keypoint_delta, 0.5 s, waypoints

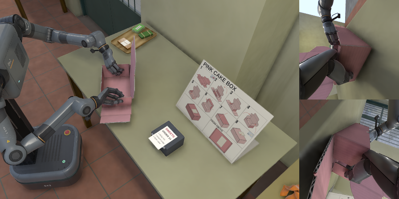R -155 1043 857, 93 36 9, -9 -1 100, 0, tips 17 36 123, 24 50 125, 6 51 124, -13 48 121. L -183 1060 1097, 64 76 4, -6 0 100, 17, tips 16 -38 121, 26 -72 125, 6 -69 124, -14 -66 120. Base. Camera 1107, 0 77 63, 100 0 0

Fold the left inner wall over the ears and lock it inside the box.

R501503500500498499500498499t503519493i499483492m500496498r500500500 L500498501501500488499500516t505473487i498521494m500511496r500504499 B500500500
